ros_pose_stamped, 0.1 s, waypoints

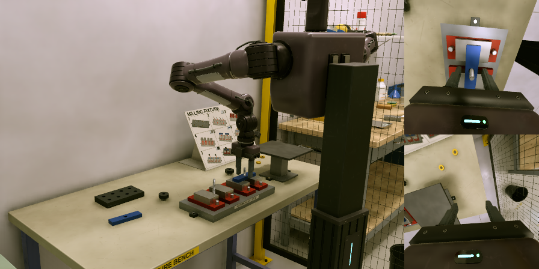R 459 -396 1108, 0 0 -100, 0 -100 0, 66. L 296 74 941, 0 0 -100, -98 -20 0, 48. Base. Camera -887 1117 1500, 79 -56 -25, -57 -82 1
right_pose: {position: {x: 0.4586, y: -0.3956, z: 1.1076}, orientation: {x: -1.000, y: -0.002, z: -0.001, w: 0.001}}
right_gripper: {position: 0.0656}
left_pose: {position: {x: 0.2957, y: 0.0742, z: 0.9406}, orientation: {x: -0.775, y: 0.632, z: 0.000, w: 0.001}}
left_gripper: {position: 0.0479}
base: {forward: 0.0000, left: 0.0000, turn_left: 0.000}

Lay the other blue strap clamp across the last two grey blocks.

right_pose: {position: {x: 0.4586, y: -0.3953, z: 1.1078}, orientation: {x: -1.000, y: -0.002, z: -0.001, w: 0.001}}
left_pose: {position: {x: 0.3029, y: 0.0812, z: 0.9699}, orientation: {x: -0.778, y: 0.628, z: -0.002, w: 0.002}}
base: {forward: 0.0003, left: -0.0006, turn_left: 0.000}
